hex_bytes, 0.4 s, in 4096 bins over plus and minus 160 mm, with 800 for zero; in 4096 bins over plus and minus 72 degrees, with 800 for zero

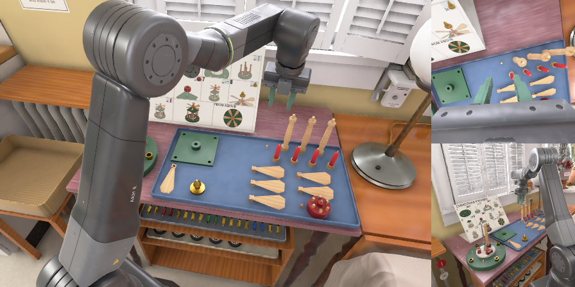R 190 434 603, 5 98 20, 95 1 -31, 40. Base. Camera 643, 1 70 71, 100 -1 0

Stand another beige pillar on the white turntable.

895A0A95B7EA80886BA3E800800800
